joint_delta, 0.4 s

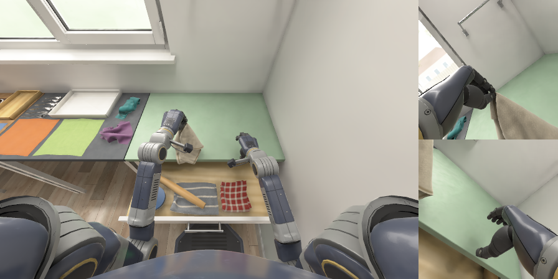R joints -30 -10 21 113 -2 -47 6, 474 -152 908, 34 3 -94, 94 10 34, 80, tips 15 0 124, 21 94 126, 3 95 125, -13 95 122, -27 94 107. L joints -29 1 22 115 8 -38 -8, 541 115 1032, 64 -14 -75, -74 16 -66, 0, tips 16 -39 123, 23 -49 125, 5 -40 122, -12 -54 120, -28 -49 109. Torso joints 645. Base. Head 0 54. Camera 105 0 1496, 58 0 -81, 0 -100 0

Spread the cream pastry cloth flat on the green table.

R500500500500500500500501t500500500i500500500m500500500r500500500l500502500 L519596498390517504444500t501478490i495516493m500500500r500499500l500499500 B500500500
